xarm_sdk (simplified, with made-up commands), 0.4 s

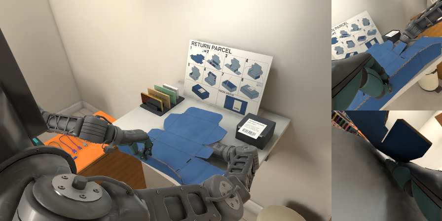R 613 -70 780, 12 45 -88, 3 89 46, 29, tips 56 104 74, 27 143 97, 4 153 102, -18 145 98. L 387 28 910, 13 -20 -97, -96 22 -17, 0, tips 16 -41 124, 21 -54 126, 5 -51 124, -12 -47 121. Base. Camera 30 -448 1525, 58 57 -58, 66 -74 -8
right.set_servo_cartesian([612.5, -69.6, 779.6, 152.4, 5.6, 175.3])
right.set_gripper_position(261)
right.move_thumb(55.8, 103.8, 74.4)
right.move_index(26.7, 143.4, 96.7)
right.move_middle(3.9, 153.2, 102.1)
right.move_ring(-17.6, 144.6, 97.6)
left.set_servo_cartesian([386.9, 28.0, 909.6, -170.1, -9.3, -104.2])
left.set_gripper_position(0)
left.move_thumb(16.2, -40.5, 124.0)
left.move_index(21.3, -53.6, 126.4)
left.move_middle(5.0, -50.8, 123.9)
left.move_ring(-11.9, -46.6, 121.3)
base.move(0.0, 0.0, 0.0)

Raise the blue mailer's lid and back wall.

right.set_servo_cartesian([613.1, -69.3, 779.8, 152.4, 5.6, 175.3])
right.set_gripper_position(262)
right.move_thumb(55.9, 104.2, 74.7)
right.move_index(26.5, 143.4, 96.4)
right.move_middle(4.0, 152.8, 102.3)
right.move_ring(-17.5, 144.7, 97.5)
left.set_servo_cartesian([377.7, 19.7, 874.7, -162.9, -2.6, -104.9])
left.set_gripper_position(1)
left.move_thumb(15.8, -69.0, 110.0)
left.move_index(19.0, -30.5, 115.4)
left.move_middle(5.0, -47.2, 122.3)
left.move_ring(-11.6, -44.0, 120.0)
